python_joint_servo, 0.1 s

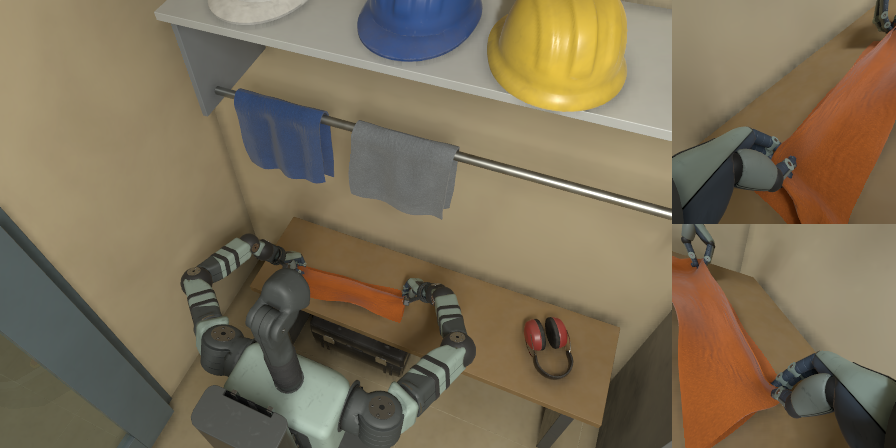R joints 75 26 75 59 26 -14 -76, 598 -85 480, -19 29 -94, 85 53 -1, 0, tips 14 41 101, 19 47 105, 7 46 105, -10 41 103. L joints 61 55 103 73 46 -3 -79, 540 295 481, -23 -31 -92, -97 17 18, 0, tips 18 -45 99, 20 -54 106, 4 -40 104, -11 -40 102. Torso joints 439. Camera -287 -379 2149, 51 31 -80, 43 -90 -8
right.servo_j([1.314, 0.451, 1.314, 1.032, 0.462, -0.239, -1.328])
right.gripper.move(0.000)
right.move_thumb(0.014, 0.041, 0.101)
right.move_index(0.019, 0.047, 0.105)
right.move_middle(0.007, 0.046, 0.105)
right.move_ring(-0.010, 0.041, 0.103)
left.servo_j([1.068, 0.952, 1.799, 1.266, 0.799, -0.056, -1.386])
left.gripper.move(0.000)
left.move_thumb(0.018, -0.045, 0.099)
left.move_index(0.020, -0.054, 0.106)
left.move_middle(0.004, -0.040, 0.104)
left.move_ring(-0.011, -0.040, 0.102)
torso.move(0.439)

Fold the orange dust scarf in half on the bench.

right.servo_j([1.306, 0.443, 1.306, 1.022, 0.456, -0.228, -1.331])
right.move_thumb(0.017, 0.065, 0.086)
right.move_index(0.016, 0.028, 0.095)
right.move_middle(0.004, 0.036, 0.100)
right.move_ring(-0.010, 0.042, 0.103)
left.servo_j([1.066, 0.936, 1.788, 1.223, 0.789, -0.071, -1.404])
left.move_thumb(0.017, -0.063, 0.087)
left.move_index(0.016, -0.029, 0.095)
left.move_middle(0.004, -0.034, 0.100)
left.move_ring(-0.011, -0.041, 0.102)
